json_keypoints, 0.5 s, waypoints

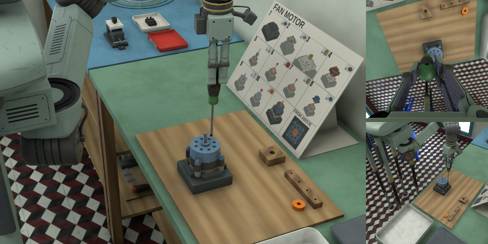R 604 28 282, 0 0 -100, -22 -98 0, 31. Base. Camera 122 -944 864, 32 77 -55, 92 -38 0
{"arm": {"points": [603.6, 28.3, 402.3, 609.2, 52.9, 282.2, 597.9, 3.2, 282.3]}, "base": [0.0, 0.0, 0.000]}

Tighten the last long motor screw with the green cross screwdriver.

{"arm": {"points": [602.5, 30.8, 403.0, 584.8, 43.1, 283.1, 618.7, 18.4, 282.9]}, "base": [0.1, 0.0, 0.000]}
